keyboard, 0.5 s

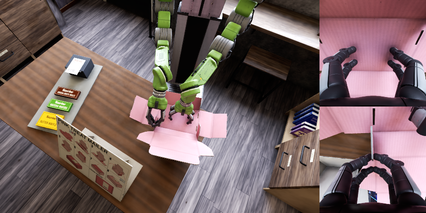R -2 788 309, -13 78 -62, 98 0 -21, 0, tips 18 -6 146, 18 7 146, -18 7 146, -18 -4 146. L 141 860 370, -4 99 -12, 97 1 -23, 78, tips 18 47 147, 18 -47 147, -18 -48 147, -18 48 147. Base. Camera 880, 3 89 46, 100 -3 0

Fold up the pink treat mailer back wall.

R> d7 f11 w34 k5 j1 L> thumb 0 1 0 index 0 -1 0
